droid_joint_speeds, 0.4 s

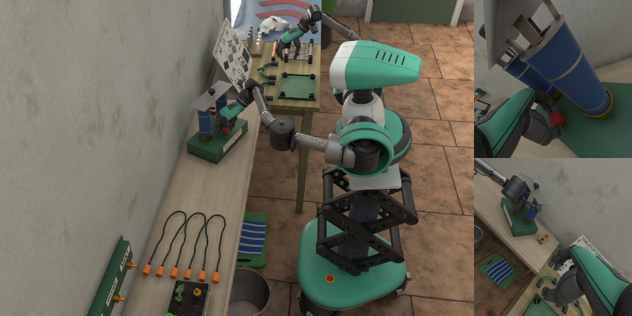R joints 119 110 -70 121 103 -88 2, 353 -432 272, 0 -1 -100, 98 20 0, 42, tips 15 18 125, 24 75 125, 7 76 126, -10 40 66, -21 39 60. L joints 97 -13 -89 58 43 -100 96, 591 -111 90, 9 12 -99, -86 -49 -13, 25, tips 15 -27 124, 24 -67 125, 6 -68 125, -10 -43 56, -22 -42 51. Torso joints 196. Base. Camera 289 1436 1316, 12 -74 -66, -99 -15 -2

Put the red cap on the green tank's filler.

[0.00, 0.00, 0.00, 0.00, 0.00, 0.00, 0.00, 0.56, 0.000, 0.000, 0.000, 0.000, 0.000, 0.000, 0.000, 0.000, 0.000, 0.000, 0.000, 0.000, 0.000, 0.000, 0.000, -0.01, 0.00, 0.00, 0.01, -0.01, 0.00, 0.01, 0.89, 0.000, 0.000, 0.000, 0.000, 0.000, 0.000, 0.000, 0.000, 0.000, 0.000, 0.000, 0.000, 0.000, 0.000, 0.000, 0.000, 0.000, 0.000, 0.000]
